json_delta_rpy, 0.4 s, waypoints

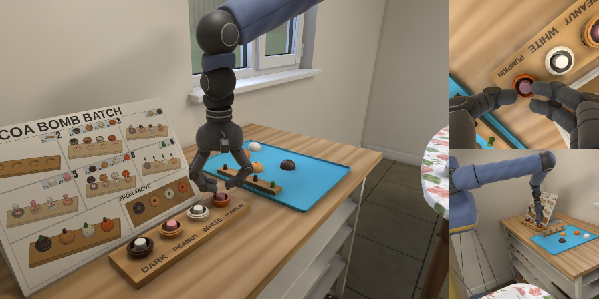R 684 100 63, 0 -1 -100, 50 87 0, 18, tips 0 -21 159, 15 19 160, -15 19 160. Base. Camera 173 450 415, 76 -54 -37, -58 -81 -1

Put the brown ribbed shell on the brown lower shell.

{"arm": {"position": {"x": -0.1, "y": 1.0, "z": 20.5}, "thumb": {"thumb_x": 0.0, "thumb_y": 0.1, "thumb_z": 0.1}, "index": {"index_x": 0.0, "index_y": -0.1, "index_z": -0.1}, "middle": {"middle_x": 0.0, "middle_y": -0.1, "middle_z": -0.1}}}
